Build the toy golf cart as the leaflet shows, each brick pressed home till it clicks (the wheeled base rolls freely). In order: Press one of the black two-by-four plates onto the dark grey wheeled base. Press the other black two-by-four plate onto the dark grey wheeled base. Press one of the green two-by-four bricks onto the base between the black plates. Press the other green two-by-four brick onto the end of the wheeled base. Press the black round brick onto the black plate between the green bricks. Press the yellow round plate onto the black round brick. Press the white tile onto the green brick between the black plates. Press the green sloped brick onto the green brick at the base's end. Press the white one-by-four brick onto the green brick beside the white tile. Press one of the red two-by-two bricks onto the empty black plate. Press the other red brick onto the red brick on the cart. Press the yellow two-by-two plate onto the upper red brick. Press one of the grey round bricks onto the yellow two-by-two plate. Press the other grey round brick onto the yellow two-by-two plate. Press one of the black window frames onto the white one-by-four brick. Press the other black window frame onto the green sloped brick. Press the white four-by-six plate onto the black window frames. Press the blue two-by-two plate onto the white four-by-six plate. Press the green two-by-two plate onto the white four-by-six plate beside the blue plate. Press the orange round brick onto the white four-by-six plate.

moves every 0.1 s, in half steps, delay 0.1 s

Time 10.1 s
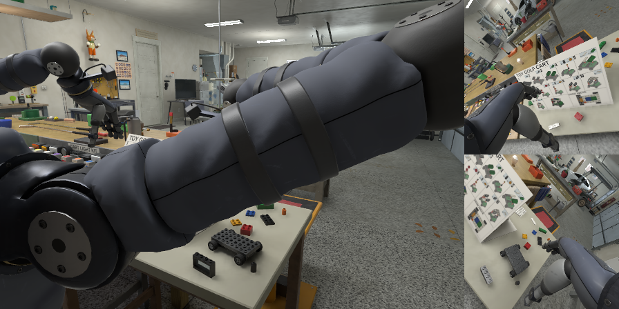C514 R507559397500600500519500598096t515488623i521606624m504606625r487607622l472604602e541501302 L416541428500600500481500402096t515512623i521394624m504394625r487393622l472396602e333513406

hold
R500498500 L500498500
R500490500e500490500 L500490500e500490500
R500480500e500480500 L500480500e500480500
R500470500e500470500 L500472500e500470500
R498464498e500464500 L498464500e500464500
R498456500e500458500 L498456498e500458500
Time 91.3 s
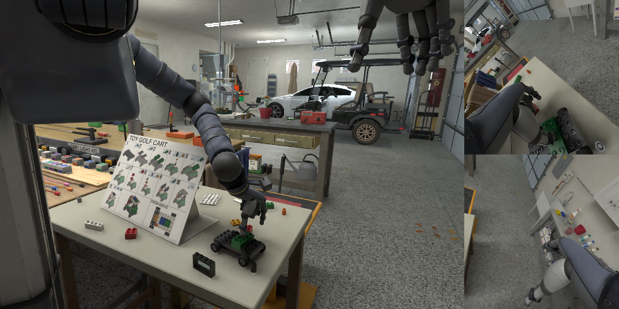C514 R555497347500600500592500540096t515488623i521606624m504606625r487607622l472604602e497438265 L517602421499600497437497422052t514499624i515408625m506456575r490460566l479461559e473521471

hold
hold
Lt500501500
hold
hold
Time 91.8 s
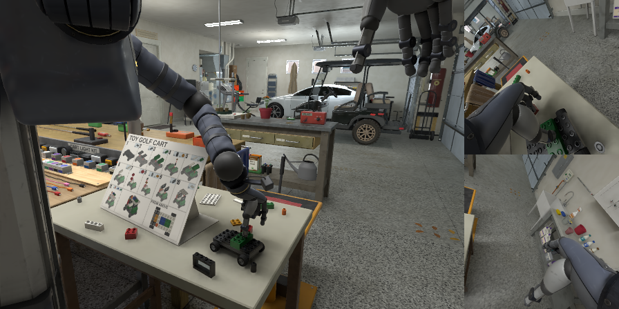C514 R556497347500600500592500540096t515488623i521606624m504606625r487607622l472604602e496438265 L518602421499600496437496422050t515497625i515408625m506456575r490460566l479461559e473522471

L500484500
L502470500t499502499
L502478500
hold
L500498500
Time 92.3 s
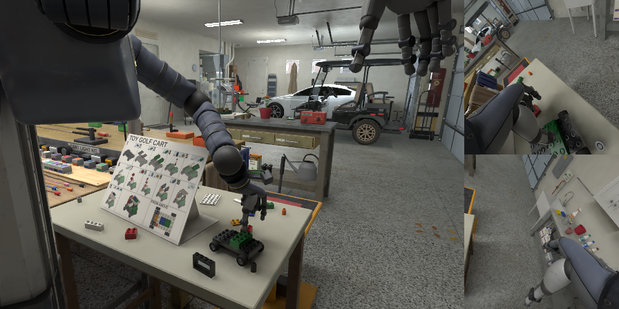C514 R556497347500600500592500540096t515488623i521606624m504606625r487607622l472604602e496438265 L518598421499600496437497422051t515498624i515408625m506456575r490460566l479461559e473520472

hold
hold
hold
L500498502499502504500i500499500
L499494504499504508500e505486507
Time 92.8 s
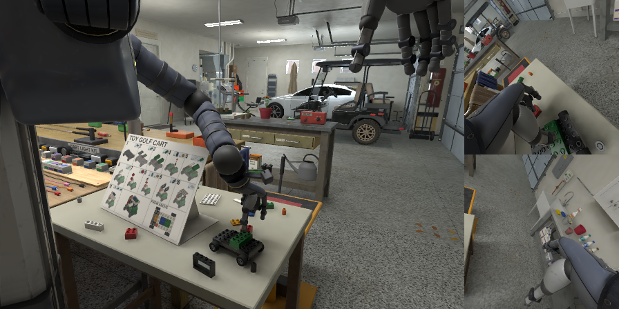C514 R556497347500600500592500540096t515488623i521606624m504606625r487607622l472604602e496438265 L518598421499600496437496422052t514499624i515408625m506456575r490460566l479461559e473520472

L505488509493506517500
L511484518487510526500
L527478543480522535500
L541474568471532540500
L547472593463536528500
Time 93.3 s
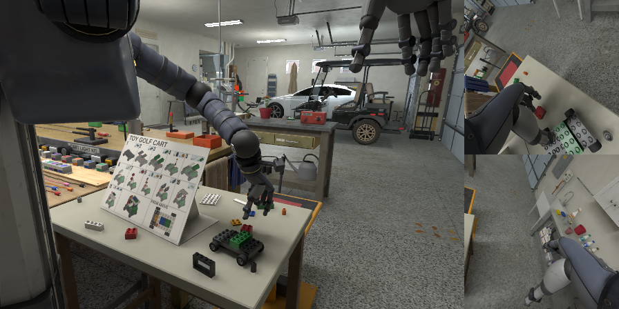C514 R556497347500600500592500540096t515488623i521606624m504606625r487607622l472604602e497438265 L521593427474596487431472433052t514499624i515408625m506456575r490460566l479461559e473514479

R500500502 L538476610461538513500e452458575
L510486617467542500500e436466576
L480494612473544491500e420478571
L451502603478548488500e409486565
L433508594482552487500e405488556
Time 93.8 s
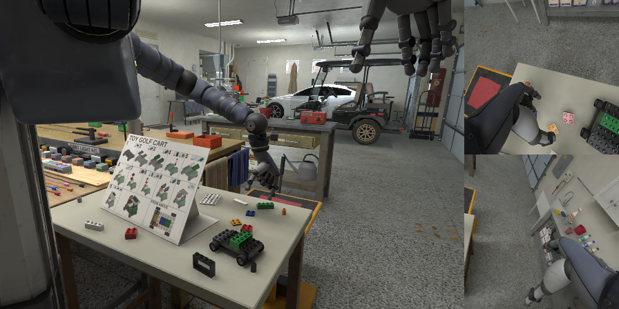C514 R556497347500600500592500540096t515488623i521606624m504606625r487607622l472604602e497438265 L523589456460587472415453475052t514499624i515408625m506456575r490460566l479461559e459503498

L420512583486556485500e407490547
L413512578488560486500
L406514573490564486500
L405516569492564486500
L401516564494566487500
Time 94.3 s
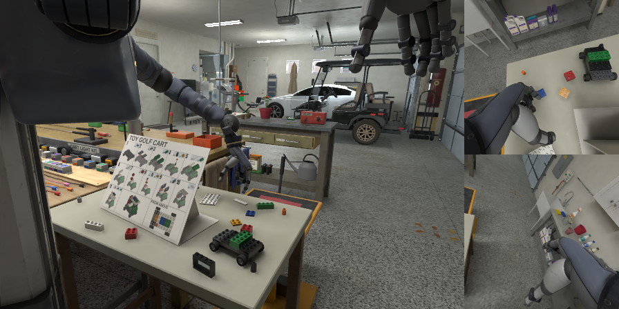C514 R556497347500600500592500540096t515488623i521606624m504606625r487607622l472604602e497438265 L500592478459590484411465529052t514499624i515408625m506456575r490460566l479461559e434501510

L400514562494566487500
L401514558494568487500
L401516556494568487500
L399516555494568487500
L399516553494568487500e461486503
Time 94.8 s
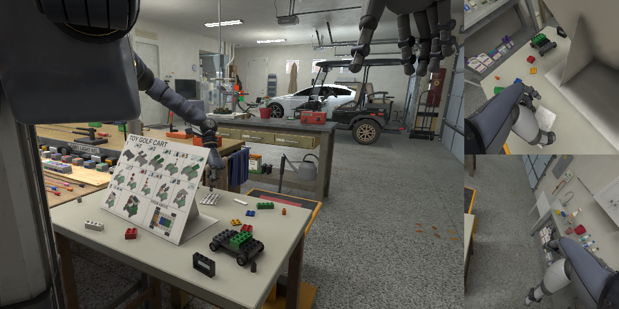C514 R556497347500600500592500540096t515488623i521606624m504606625r487607622l472604602e497438265 L473597495468595503442478578052t514499624i515408625m506456575r490460566l479461559e416499512

L402516552492568486500e469484503
L406514552491566484500
L406516552490566486500
L404518550490568486500
L406518550488566486500
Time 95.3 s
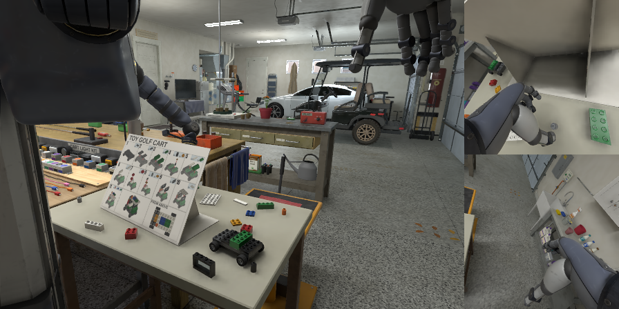C514 R556497347500600500592500540096t515488623i521606624m504606625r487607622l472604602e497438265 L447601510486598510498490599052t514499624i515408625m506456575r490460566l479461559e406496513

L412518548486564487500
L428516540488554490500
L446514531489542492500
L462514522492530497500
L478514512496520499500
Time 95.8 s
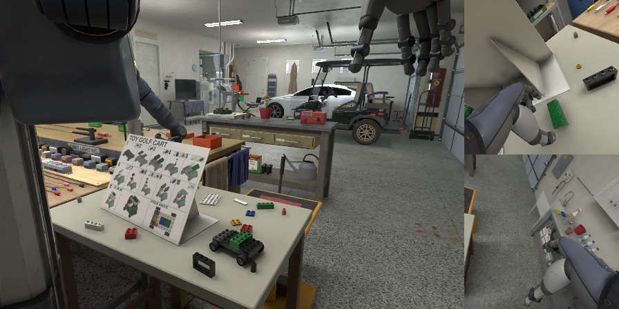C514 R555497347500600500592500540096t515488623i521606624m504606625r487607622l472604602e497438265 L427605521499600502545499589052t514499624i515408625m506456575r490460566l479461559e402497512

L489508506498510500500
hold
hold
hold
L500506500
L500514500
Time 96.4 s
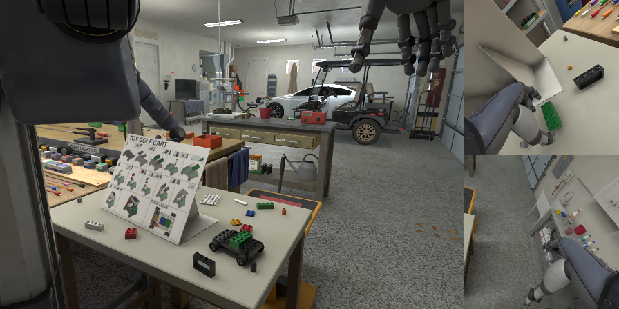C514 R555497347500600500592500540096t515488623i521606624m504606625r487607622l472604602e497438265 L425607522500600500551500586052t514499624i515408625m506456575r490460566l479461559e403498512

L500520500
L498522500
L498522500
L500518498
L500510500
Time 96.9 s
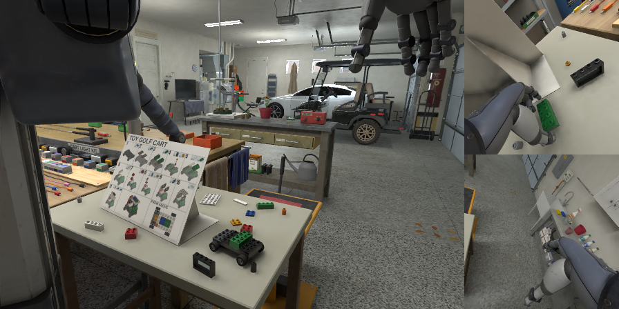C514 R556497347500600500592500540096t515488623i521606624m504606625r487607622l472604602e497438265 L425612522500600500550500586052t514499624i515408625m506456575r490460566l479461559e405502511

L500506500
L500504500
hold
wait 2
Lt500492500i500506500
hold
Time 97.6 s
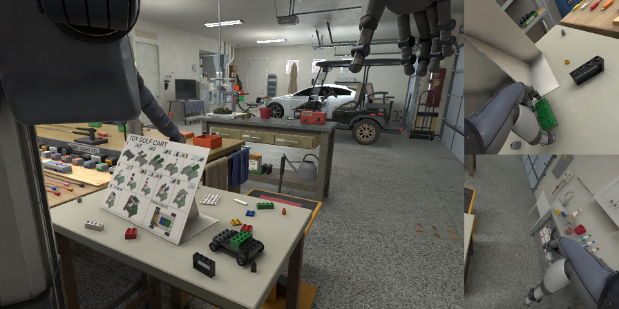C514 R556497347500600500592500540096t515488623i521606624m504606625r487607622l472604602e497438265 L425614522500600500550500586052t514498624i515408625m506456575r490460566l479461559e406504510

Lt500493500i500506500
Lt500494500i500506500
Lt500494500i500506500
Lt501493500i501507500m501500499
Lt502479498i502521498m501500497r500500497l500500498
Lt503466494i504534494
Lt503462491i504537491m500500497r500500497l501500497
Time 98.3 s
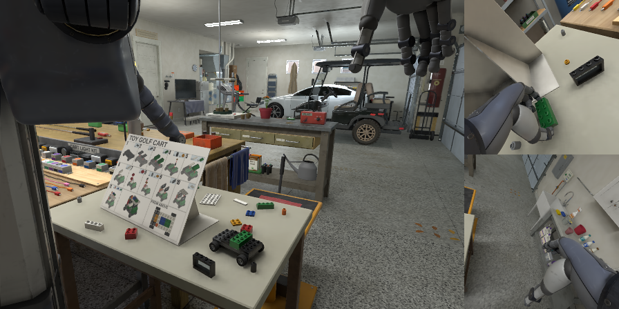C514 R556497347500600500592500540096t515488623i521606624m504606625r487607622l472604602e497438265 L425614522500600500550500586039t515489624i515416625m506456574r490460565l479460559e406504510

Lt503461490i503538490m500500497r500500497
Lm500500497r500500497l501499498
Lm500500497r500500497l500500498
Li506538491m500500497r500500497l500500498
L502498500500500498500
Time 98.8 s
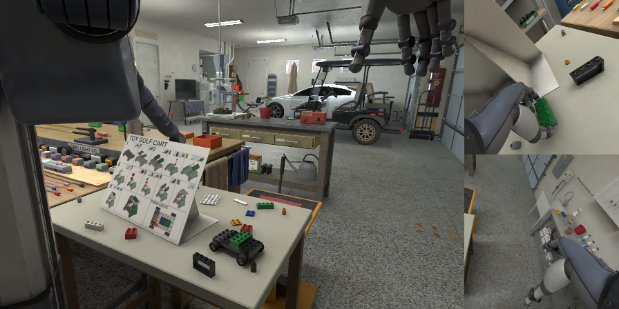C514 R556497347500600500592500540096t515488623i521606624m504606625r487607622l472604602e497438265 L425614522500600500550500586037t515488624i513417625m507456569r490460561l479460555e406504510

L508494499m500500497r500499497l500499498
L521488498501502494500
L538480494502506488500m500500497l500499498
L563466487503510482500m500499498r499499499e498470510
L591450479502516476500
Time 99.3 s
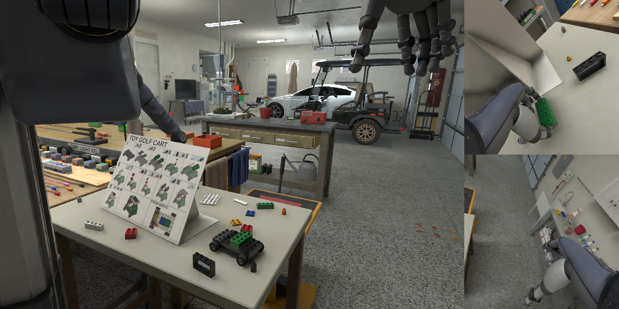C514 R555497347500600500592500540096t515488623i521606624m504606625r487607622l472604602e497438265 L430611521505600501552496585037t515488624i515416625m507456564r490459557l479459552e405501511

L606438472501520472500
L607432466501520472500r500498499l500499500
L605430459498518475500
L601426455495518481500
L596424450495518485500
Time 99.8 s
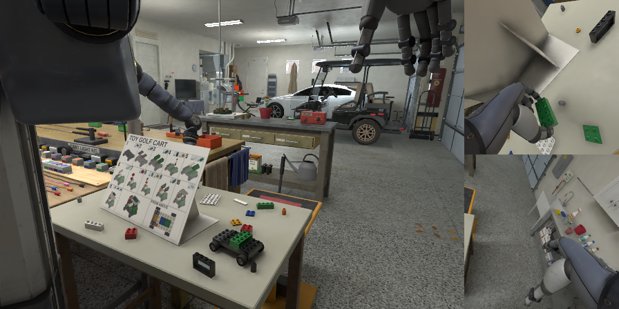C514 R556497347500600500592500540096t515488623i521606624m504606625r487607622l472604602e497438265 L458594513529596500563481575038t515488624i515416625m507455563r490457556l478458551e405494513

L589422443494516491500
L585422434490512496500
L582420427489510502500e552496503
L575422420488508510500
L570424413489506518500
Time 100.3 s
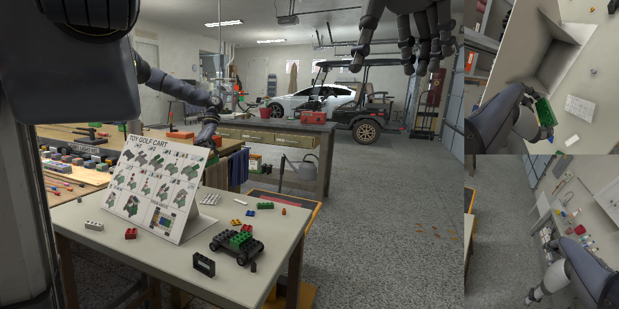C514 R555497347500600500592500540096t515488623i521606624m504606625r487607622l472604602e497438265 L480575498535593490571481568038t515488624i515416625m507455563r490457556l478458551e415493514

L566430404489504527500
L565436398488502534500e612508477
L562452389488502543500e627512461
L559468382489502549500e638520441
L554494377490502555500e638532419
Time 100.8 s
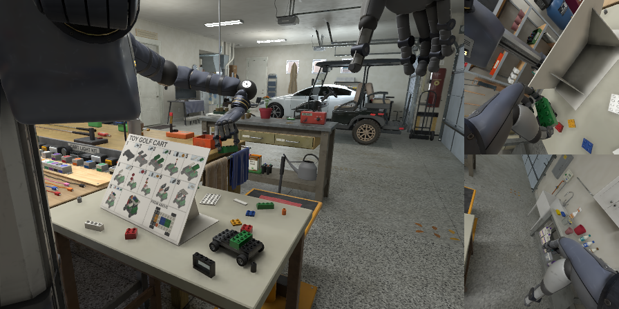C514 R555497347500600500592500540096t515488623i521606624m504606625r487607622l472604602e497438265 L498556472512597478575506566038t515488624i515416625m507455563r490457556l478458551e443495509

L552522379492502556500e632544395
L544556386498502546500e610552383
L532582398502502533500e584556381
L515602415509500516500e550554399
L495616434517496497500e515546440
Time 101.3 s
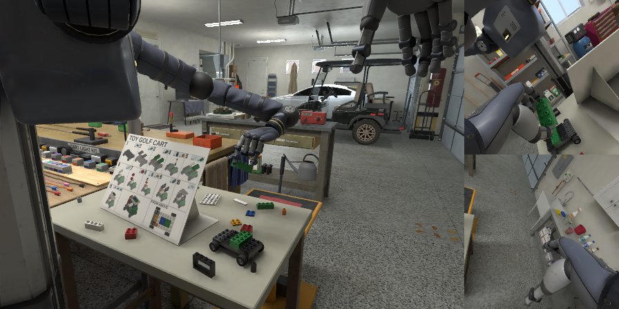C514 R556497347500600500592500540096t515488623i521606624m504606625r487607622l472604602e497438265 L511564437463589474563545563038t515488624i515417625m507455563r490457556l478458551e476507480

L474622451522492478500e479538494
L452620463527490460500e450530542
L441602475528492454500
L444572486521494459500
L457544492513496470500
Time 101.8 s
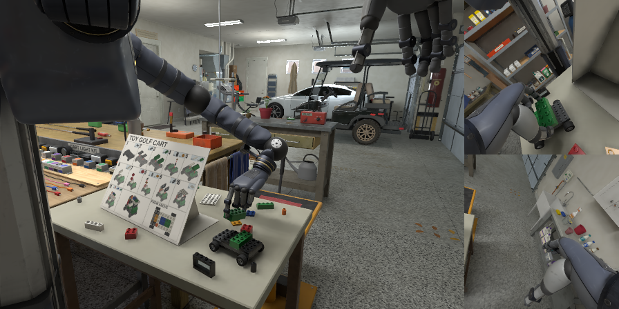C514 R556497347500600500592500540096t515488623i521606624m504606625r487607622l472604602e497438265 L503595425484598493565516574038t515488624i515417625m507455563r490457556l478458551e470517479

L472524495509496481500
L487512496506498489500
L494508499
hold
L498502502
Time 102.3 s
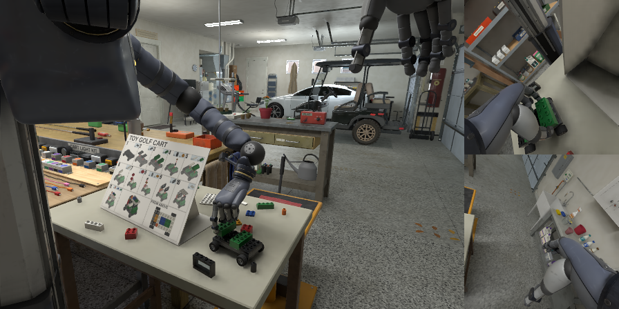C514 R556497347500600500592500540096t515488623i521606624m504606625r487607622l472604602e497438265 L497602423501600501565499576038t515488624i515417625m507455563r490457556l478458551e464518485

hold
hold
hold
L500498500500498500500
L498500502498496500500
L495504503
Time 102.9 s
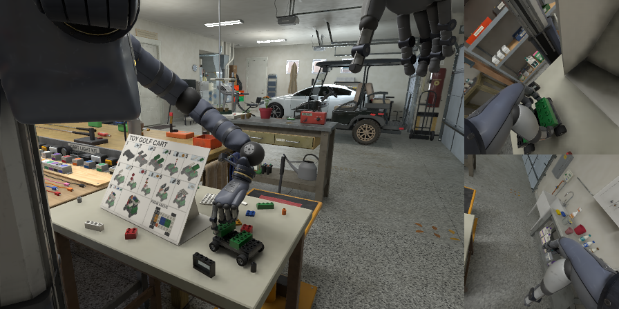C514 R556497347500600500592500540096t515488623i521606624m504606625r487607622l472604602e497438265 L497603424501600501564499577038t515488624i515417625m507455563r490457556l478458551e463518485

L496508501
L500508500
L500506498
hold
L500502498
